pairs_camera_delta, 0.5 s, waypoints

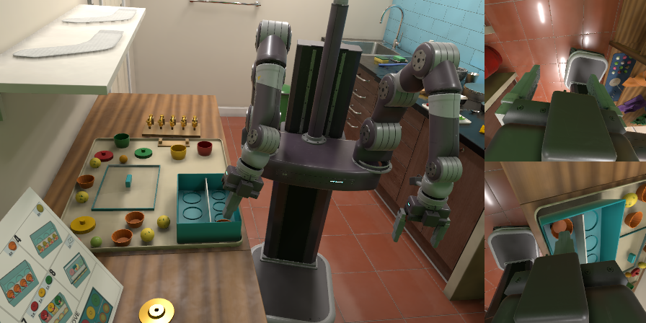R -39 135 988, -40 85 34, -90 -30 -31, 0. L 474 211 1022, -8 86 50, -99 -13 7, 94. Base. Camera 681, 8 -86 -50

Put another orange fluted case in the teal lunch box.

R: position x=-181 y=-76 z=+43 rotation rx=+1.1 ry=+0.7 rz=-0.8 grip=+4 | L: position x=+0 y=+0 z=+0 rotation rx=-0.1 ry=+0.0 rz=+0.0 | base forward=+0 left=+0 turn_left=+0.0
